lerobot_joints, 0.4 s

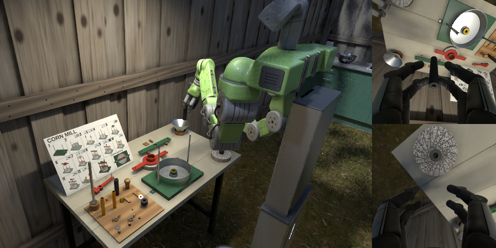R joints 25 -16 50 73 137 123 53, 460 -377 127, 12 -7 -99, 50 86 0, 52, tips 19 -34 147, 18 34 147, -18 34 147, -18 -34 147. L joints -42 22 59 43 46 -149 21, 535 -128 355, 28 8 -96, -26 97 0, 40, tips 19 28 146, 18 -28 146, -18 -16 144, -18 16 144. Torso joints 807. Base. Camera -278 915 932, 55 -70 -46, -76 -65 7
{"right_j1.pos": 24.8, "right_j2.pos": -16.1, "right_j3.pos": 49.9, "right_j4.pos": 73.2, "right_j5.pos": 136.7, "right_j6.pos": 122.8, "right_j7.pos": 52.7, "right_grip.pos": 41, "right_thumb_x.pos": 18.9, "right_thumb_y.pos": -34.1, "right_thumb_z.pos": 146.9, "right_index_x.pos": 18.4, "right_index_y.pos": 33.8, "right_index_z.pos": 146.5, "right_middle_x.pos": -18.4, "right_middle_y.pos": 34.5, "right_middle_z.pos": 146.8, "right_ring_x.pos": -18.4, "right_ring_y.pos": -34.5, "right_ring_z.pos": 146.9, "left_j1.pos": -42.1, "left_j2.pos": 22.1, "left_j3.pos": 58.9, "left_j4.pos": 42.8, "left_j5.pos": 45.6, "left_j6.pos": -149.4, "left_j7.pos": 20.9, "left_grip.pos": 31, "left_thumb_x.pos": 18.7, "left_thumb_y.pos": 27.9, "left_thumb_z.pos": 146.3, "left_index_x.pos": 18.4, "left_index_y.pos": -27.8, "left_index_z.pos": 146.4, "left_middle_x.pos": -18.4, "left_middle_y.pos": -15.7, "left_middle_z.pos": 144.1, "left_ring_x.pos": -18.4, "left_ring_y.pos": 15.6, "left_ring_z.pos": 144.0, "t1.pos": 807.3, "forward.pos": 0.0, "left.pos": 0.0, "turn_left.pos": 0.0}

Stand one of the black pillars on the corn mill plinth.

{"right_j1.pos": 24.8, "right_j2.pos": -16.4, "right_j3.pos": 50.1, "right_j4.pos": 73.5, "right_j5.pos": 136.6, "right_j6.pos": 122.9, "right_j7.pos": 52.7, "right_grip.pos": 41, "right_thumb_x.pos": 18.1, "right_thumb_y.pos": -34.5, "right_thumb_z.pos": 146.8, "right_index_x.pos": 18.4, "right_index_y.pos": 33.6, "right_index_z.pos": 146.9, "right_middle_x.pos": -18.4, "right_middle_y.pos": 34.4, "right_middle_z.pos": 146.9, "right_ring_x.pos": -18.4, "right_ring_y.pos": -34.4, "right_ring_z.pos": 147.0, "left_j1.pos": -42.3, "left_j2.pos": 21.6, "left_j3.pos": 59.2, "left_j4.pos": 43.2, "left_j5.pos": 45.3, "left_j6.pos": -149.5, "left_j7.pos": 20.9, "left_grip.pos": 31, "left_thumb_x.pos": 18.7, "left_thumb_y.pos": 27.9, "left_thumb_z.pos": 146.2, "left_index_x.pos": 18.4, "left_index_y.pos": -28.7, "left_index_z.pos": 146.3, "left_middle_x.pos": -18.4, "left_middle_y.pos": -2.7, "left_middle_z.pos": 138.5, "left_ring_x.pos": -18.4, "left_ring_y.pos": 2.6, "left_ring_z.pos": 138.4, "t1.pos": 807.3, "forward.pos": -63.7, "left.pos": 35.5, "turn_left.pos": -0.3}
